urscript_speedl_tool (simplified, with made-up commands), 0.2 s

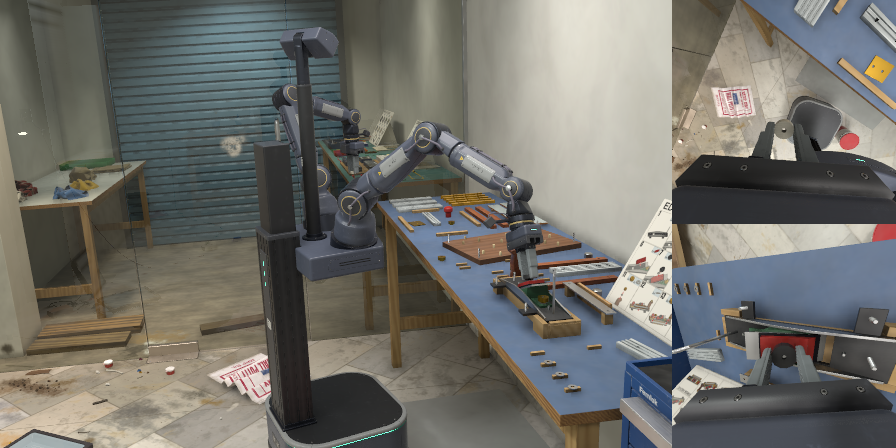R 465 546 1559, 4 91 -42, -21 42 88, 33. L 48 425 2674, 1 100 1, 58 0 -81, 26. Base. Camera 1499, -1 24 97, 100 6 0

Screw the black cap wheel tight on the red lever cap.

right: speedl(in_tool([0.000, 0.000, 0.000, 0.00, -0.03, -0.15]), a=5)
right: rq_move(146)
left: speedl(in_tool([0.000, 0.000, 0.000, 0.00, 0.00, 0.00]), a=5)
left: rq_move(255)
set_base([0.000, 0.000, 0.00])
